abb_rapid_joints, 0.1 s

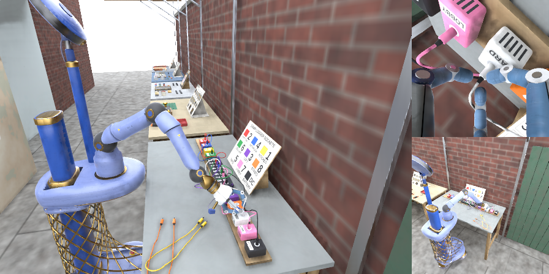R joints 24 54 -17 90 -46 -23 -66, 654 -381 917, 71 -32 -63, 14 94 -32, 23, tips 0 -20 132, 15 9 131, -17 10 132. Torso joints 577. Base. Camera 344 -1199 1618, 17 91 -38, 98 -19 -2
MoveAbsJ [24.3,54.1,-16.8,90.5,-45.9,-23.1,-66.1], vmax, fine, tool0;
g_MoveTo 22.8;
Set_thumb [0.0,-20.1,132.4];
Set_index [15.4,9.1,131.0];
Set_middle [-17.4,10.3,132.4];
Set_torso [576.7];
Set_base [0.0,0.0,0.0];

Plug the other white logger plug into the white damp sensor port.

MoveAbsJ [24.1,52.7,-17.0,91.9,-46.0,-23.3,-66.3], vmax, fine, tool0;
g_MoveTo 27.8;
Set_thumb [0.0,-20.3,132.5];
Set_index [19.8,11.7,132.5];
Set_middle [-18.2,10.9,133.0];
Set_base [-0.1,0.0,0.0];
